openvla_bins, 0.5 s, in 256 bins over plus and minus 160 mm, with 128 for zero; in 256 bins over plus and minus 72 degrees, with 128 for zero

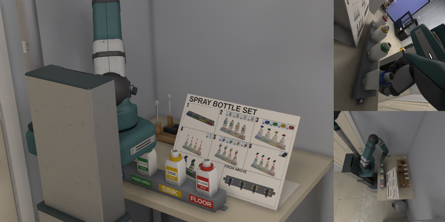R -167 95 1776, -16 94 30, 35 33 -88, 31, tips 14 15 124, 15 79 125, 7 44 70. Base. Camera 889, -4 -93 -38

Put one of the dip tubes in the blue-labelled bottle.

128 110 121 129 127 129 85 128 132 128 128 125 128 128 128 130 128 128 128
